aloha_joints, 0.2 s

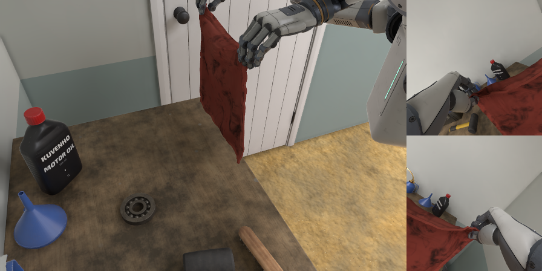R joints 70 38 -36 100 -120 66 -166, 565 -89 332, 43 27 -86, 72 46 51, 0, tips 16 44 125, 22 59 126, 3 55 126, -13 48 122, -28 50 109. L joints 149 23 -116 128 83 -100 125, 408 132 328, 38 27 -89, -71 -53 -46, 3, tips 15 -47 122, 21 -65 125, 4 -65 124, -13 -63 121, -28 -64 109. Torso joints 614. Camera 346 736 661, 20 -71 -67, -96 -27 0
[2.605, 0.399, -2.028, 2.232, 1.441, -1.748, 2.183, 0.03, 0.015, -0.047, 0.122, 0.021, -0.065, 0.125, 0.004, -0.065, 0.124, -0.013, -0.063, 0.121, -0.028, -0.064, 0.109, 1.222, 0.655, -0.633, 1.746, -2.095, 1.159, -2.896, 0.00, 0.016, 0.044, 0.125, 0.022, 0.059, 0.126, 0.003, 0.055, 0.126, -0.013, 0.048, 0.122, -0.028, 0.050, 0.109, 0.614]

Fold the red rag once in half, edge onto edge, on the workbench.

[2.571, 0.423, -2.073, 2.233, 1.375, -1.724, 2.180, 0.00, 0.018, -0.063, 0.114, 0.020, -0.055, 0.122, 0.004, -0.062, 0.123, -0.013, -0.063, 0.121, -0.028, -0.064, 0.109, 1.214, 0.618, -0.660, 1.701, -2.128, 1.123, -2.908, 0.00, 0.018, 0.072, 0.112, 0.020, 0.042, 0.119, 0.004, 0.046, 0.122, -0.013, 0.048, 0.122, -0.028, 0.050, 0.109, 0.614]
